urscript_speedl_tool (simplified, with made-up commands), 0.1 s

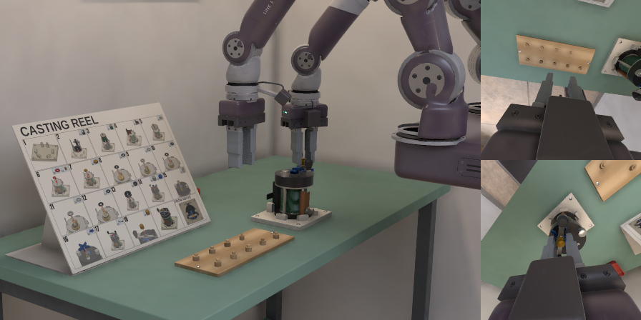R 148 348 1654, 1 100 0, -91 1 -41, 22. L 6 312 1452, 0 100 -1, 58 1 81, 32. Base. Camera 1348, 0 21 98, 100 -1 0

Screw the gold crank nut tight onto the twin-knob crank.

right: speedl(in_tool([-0.001, 0.000, 0.000, -0.04, 0.07, -1.84]), a=5)
right: rq_move(195)
left: speedl(in_tool([0.000, 0.000, 0.000, 0.00, 0.00, 0.00]), a=5)
left: rq_move(169)
set_base([0.000, 0.000, 0.00])
